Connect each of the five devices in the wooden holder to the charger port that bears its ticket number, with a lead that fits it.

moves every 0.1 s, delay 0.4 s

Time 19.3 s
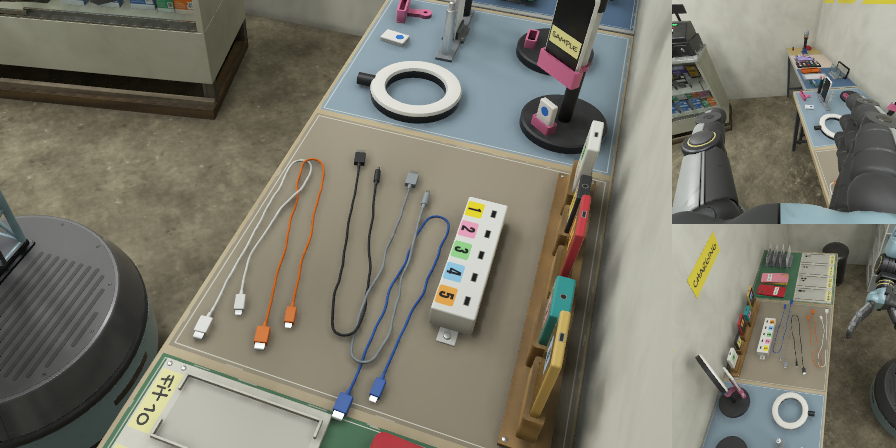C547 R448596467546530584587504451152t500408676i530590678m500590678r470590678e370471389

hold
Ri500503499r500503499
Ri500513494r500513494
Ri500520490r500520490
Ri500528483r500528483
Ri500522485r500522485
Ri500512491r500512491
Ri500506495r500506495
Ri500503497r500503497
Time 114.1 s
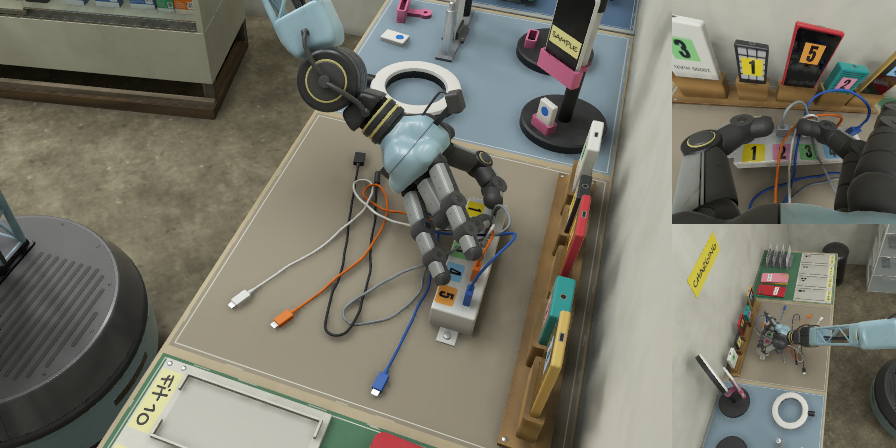C547 R551659403576545453455484412027t500475658i530623658m500525660r470624657e438549495

hold
Ri500502498
R499501499t500504500m500496500
Rm500495500
R499502498t500504500m500495500
R499502499t500504500m500495500
R499501499m500495500
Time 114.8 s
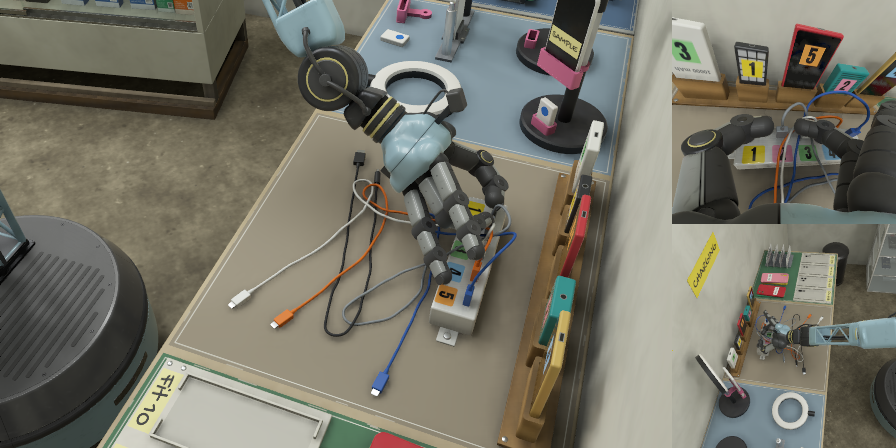C547 R551659403576545453455484412023t500476658i530622659m500522660r470624657e439549495

Rt500503500m500495500
R499501499t500504500m500495500
R499501498t500504500m500495500
R499502498t500504500m500495500
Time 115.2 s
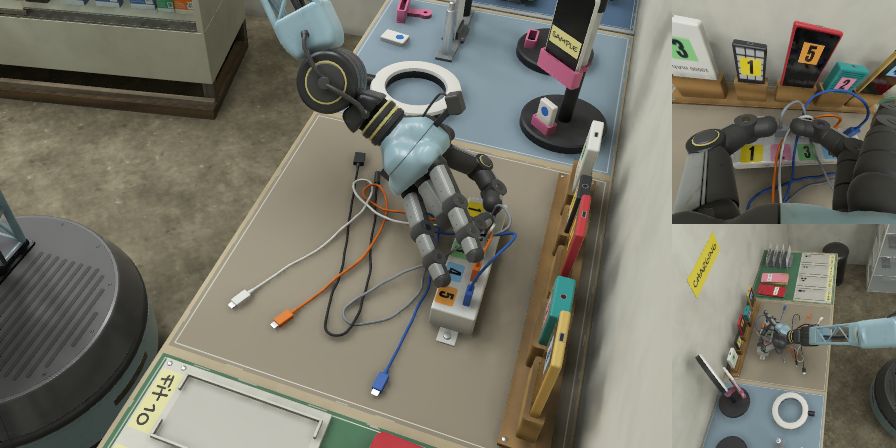C547 R550660403576545453455484412013t500480658i530622660m500516660r470624657e439549495

R499503498t500504500m500495500
R499505499t500499500m500495500
R499506498m500495500
R499507498t500498500m500495500
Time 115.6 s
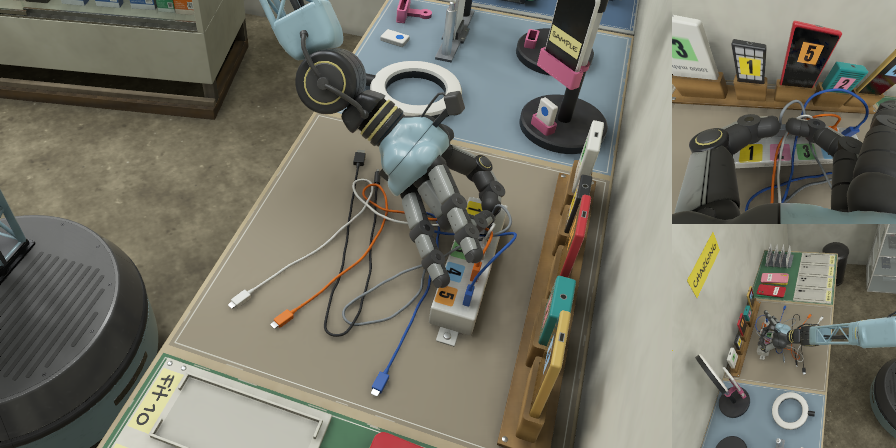C547 R550660402576545453455484412004t500484658i530622660m500511660r470624657e439549494

R499507498t500504498i500502498m500495496r500498502
R499508499500500501500t500509496i500498501m500490492r500494505
R499510499t500513494i500494505m500485489r500493506
R499510498i500493506r500492506
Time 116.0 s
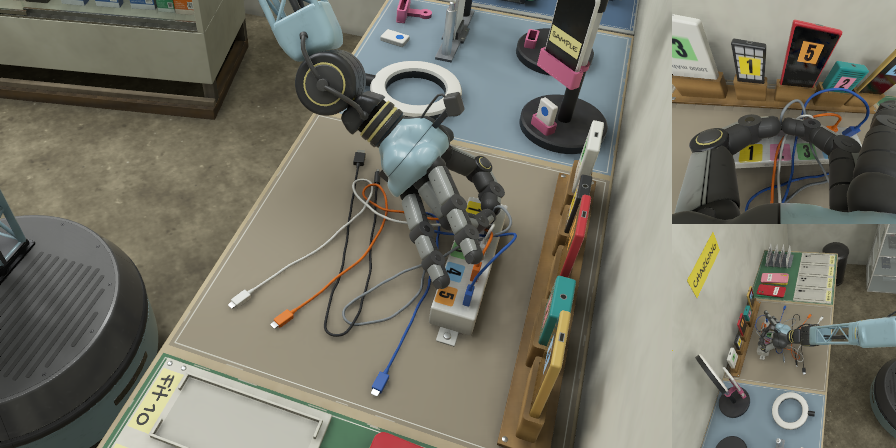C547 R550660402576545454455485412000t500483658i530622660m500506661r470624657e439549494

R499511498i500494504r500492506
R499513498i500495504r500492506
R498514498i500495503r500492505
R498515498i500494504r500492505
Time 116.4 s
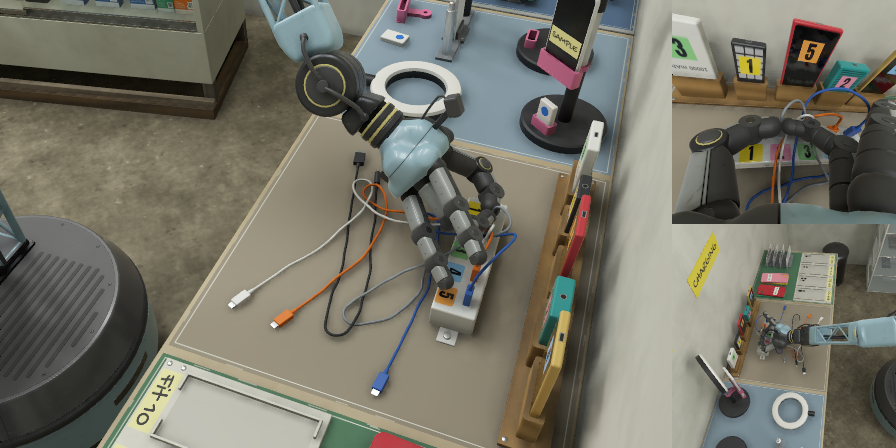C547 R550660402577545454455485412000t500485657i530615666m500507660r470618663e439549493

R501502499500500500500r500492505
Ri500495503r500492505
R501502499m500483489r500492505
hold
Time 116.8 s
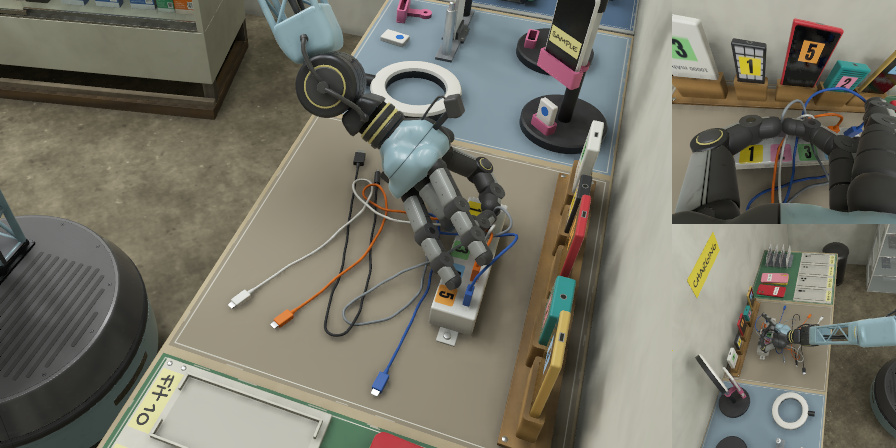C547 R550660402577545454455486412000t500485657i530608670m500507660r470608669e439549493

hold
Ri500498501
hold
R500503499
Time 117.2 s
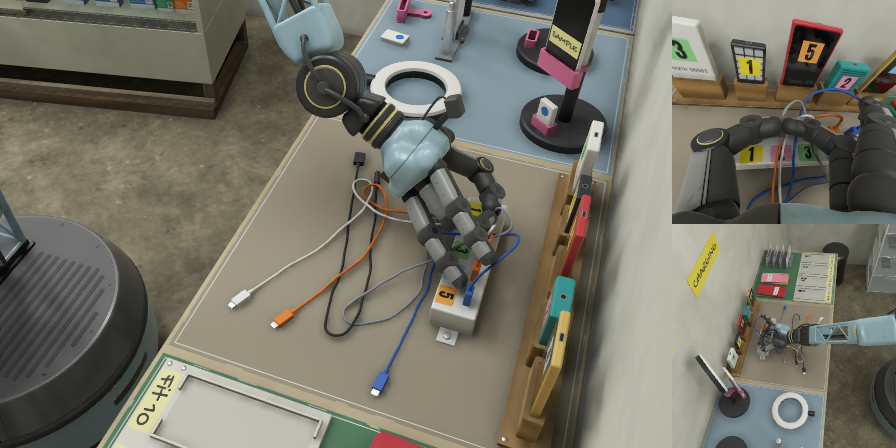C547 R550660402577545454455486412000t500486657i530603673m500507660r470599675e439549492

R500504498499500501500i500498501
R499505498
R499506498499500501500
R498507497
R498508497499500501500i500498501
hold
R498509497499500502500
hold
